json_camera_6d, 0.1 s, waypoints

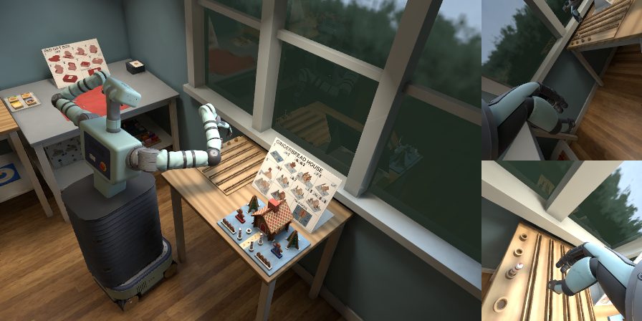R -98 -143 1980, -5 76 64, 98 -7 17, 25, tips 12 21 105, 18 59 106, 4 58 106. L -690 -337 2039, -6 77 64, -94 18 -30, 22, tips 12 -22 105, 18 -57 105, 4 -57 105. Base. Camera 1297, 5 -77 -64
{"right": {"position": [-0.098, -0.143, 1.980], "rotation": [-0.175, -0.640, 0.748, 0.983, -0.074, 0.166], "gripper": 0.025, "thumb": [0.012, 0.021, 0.105], "index": [0.018, 0.059, 0.106], "middle": [0.004, 0.058, 0.106]}, "left": {"position": [-0.690, -0.337, 2.039], "rotation": [0.341, 0.615, -0.711, -0.939, 0.177, -0.297], "gripper": 0.022, "thumb": [0.012, -0.022, 0.105], "index": [0.018, -0.057, 0.105], "middle": [0.004, -0.057, 0.105]}, "base": [0.000, 0.000, 0.000]}

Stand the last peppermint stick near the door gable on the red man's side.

{"right": {"position": [-0.115, -0.152, 2.043], "rotation": [-0.184, -0.640, 0.746, 0.981, -0.073, 0.179], "gripper": 0.026, "thumb": [0.012, 0.020, 0.105], "index": [0.018, 0.059, 0.106], "middle": [0.004, 0.059, 0.106]}, "left": {"position": [-0.690, -0.337, 2.039], "rotation": [0.340, 0.615, -0.712, -0.939, 0.178, -0.295], "gripper": 0.022, "thumb": [0.013, -0.022, 0.104], "index": [0.018, -0.057, 0.105], "middle": [0.003, -0.056, 0.105]}, "base": [0.000, 0.001, 0.000]}
